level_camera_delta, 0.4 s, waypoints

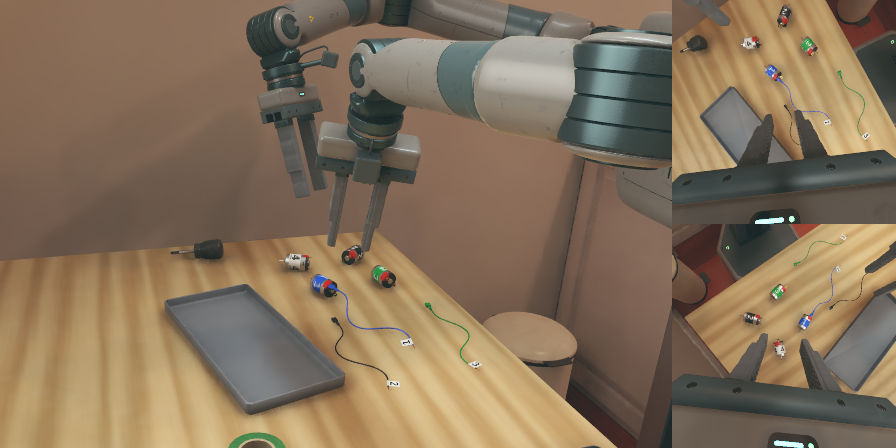R -23 350 1111, 28 94 -20, -43 -6 -90, 55. L 39 358 905, -10 95 28, 99 11 0, 37. Camera 506, 2 35 94, 100 -6 0

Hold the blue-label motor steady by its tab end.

R512570438495535484491 L506550557515438496488
